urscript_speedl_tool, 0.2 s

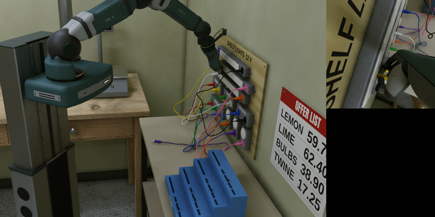R 284 529 1697, 39 51 77, 10 81 -58, 0, tips 12 36 105, 18 56 109, 7 45 63. Base. Camera 854, 1 41 91, 100 -2 0

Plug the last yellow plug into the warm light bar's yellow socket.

speedl(in_tool([-0.042, 0.021, -0.006, -0.05, -0.05, 0.01]), a=5)
rq_move(254)
set_thumb([-0.028, -0.069, 0.054])
set_index([-0.020, 0.076, 0.067])
set_middle([0.000, 0.000, 0.000])
set_base([0.001, 0.000, 0.00])
